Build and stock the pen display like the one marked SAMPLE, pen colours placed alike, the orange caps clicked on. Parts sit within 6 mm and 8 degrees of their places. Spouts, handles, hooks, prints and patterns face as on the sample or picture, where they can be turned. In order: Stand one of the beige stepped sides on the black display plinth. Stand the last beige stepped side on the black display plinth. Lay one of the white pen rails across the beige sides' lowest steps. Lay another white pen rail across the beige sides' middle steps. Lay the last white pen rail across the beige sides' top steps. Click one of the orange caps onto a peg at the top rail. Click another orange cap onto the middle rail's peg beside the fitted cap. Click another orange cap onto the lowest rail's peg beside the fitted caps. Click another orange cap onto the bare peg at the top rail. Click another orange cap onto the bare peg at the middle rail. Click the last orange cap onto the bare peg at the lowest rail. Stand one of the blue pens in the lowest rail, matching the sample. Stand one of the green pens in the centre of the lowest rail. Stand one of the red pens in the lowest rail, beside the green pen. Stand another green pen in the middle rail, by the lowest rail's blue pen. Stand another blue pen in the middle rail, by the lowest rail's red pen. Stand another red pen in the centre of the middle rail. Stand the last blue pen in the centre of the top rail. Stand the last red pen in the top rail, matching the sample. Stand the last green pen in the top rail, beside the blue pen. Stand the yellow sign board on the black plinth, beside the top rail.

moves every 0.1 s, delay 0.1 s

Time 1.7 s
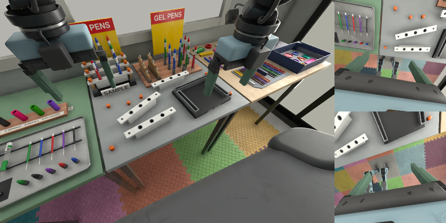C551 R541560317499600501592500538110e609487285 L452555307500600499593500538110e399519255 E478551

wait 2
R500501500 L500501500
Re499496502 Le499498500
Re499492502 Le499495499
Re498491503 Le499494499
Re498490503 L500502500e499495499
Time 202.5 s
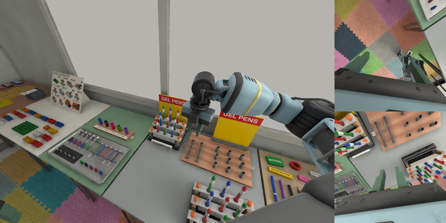C536 R531599348497600501579503439028e602557314 L389608270500600500596500527110e359550200 E484536

R524498518500517501500
R524498518500517501500
R525498518500518501500
R525498518500518501500
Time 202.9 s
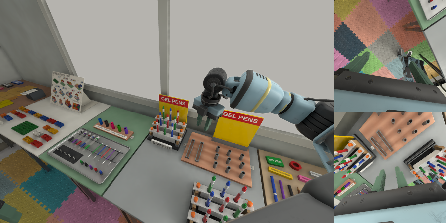C536 R542598356495600501559504420028e608556311 L389608270500600500596500527110e359550200 E484536

R525498519499518501500
R524498519499518501500
R524498518500518501500
R524498518500517501500
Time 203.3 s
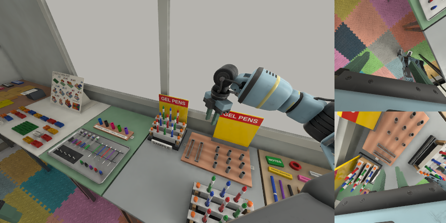C536 R553597364494600501534503406028e611556309 L389608270500600500596500527110e359550200 E484536

R524498518500517501500
R524498518500518501500
R525498519499518501500e502495499
R525498519499518501500
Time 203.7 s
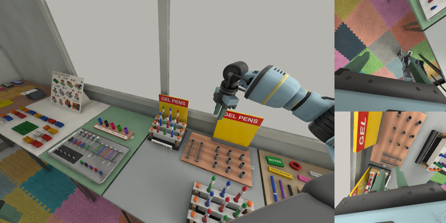C536 R564596372493600503508503400028e612555309 L389608270500600500596500527110e359550200 E484536

R524498518500518501500
R524498518500517501500
R525498519500517501500
R524498519500518501500
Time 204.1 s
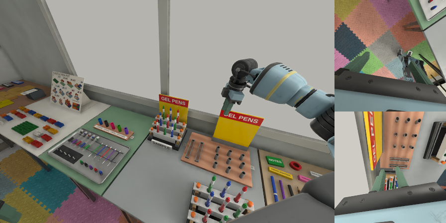C536 R575595380492600503481502402028e611553309 L389607270500600500596500527110e359550199 E484536

R523498517500517501500
R517498513500511501500
R511499509500506500500
R505500504
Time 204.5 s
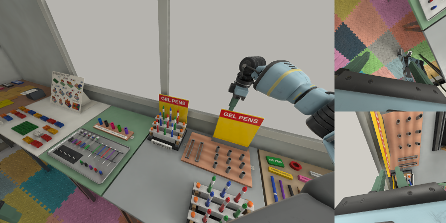C536 R584594387491599505460501408028e609553311 L389607270500600500596500527110e359550199 E484536

hold
R500500500
hold
hold
hold
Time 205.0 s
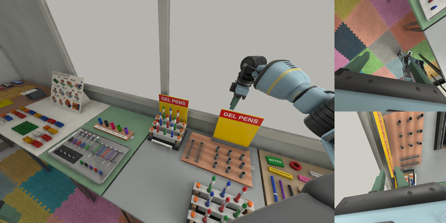C536 R585595387491599505459501409028e608552311 L389607270500600500596500527110e359550199 E484536

R502509500
R504519500
R504526500
R501527500
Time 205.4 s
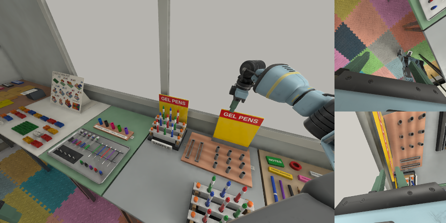C536 R586602387491599505459501409028e609555310 L389607270500600500596500527110e359550199 E484536

R500522500
R500515500
R500508500
hold
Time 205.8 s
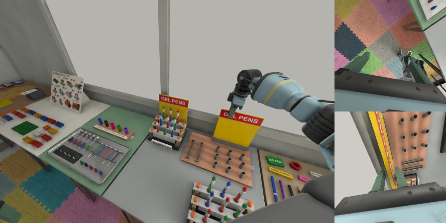C536 R586609387491600505459501409028e609558310 L389607270500600500596500527110e359550199 E484536

hold
R500499500500500500472
hold
hold
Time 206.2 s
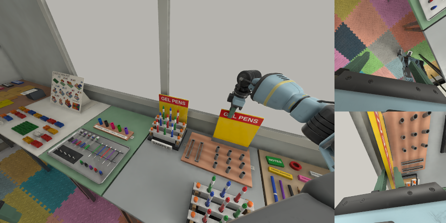C536 R586609387491600505459501409008e609558310 L389607270500600500596500527110e359550199 E484536

R500500500
hold
hold
R500493500
R500485500
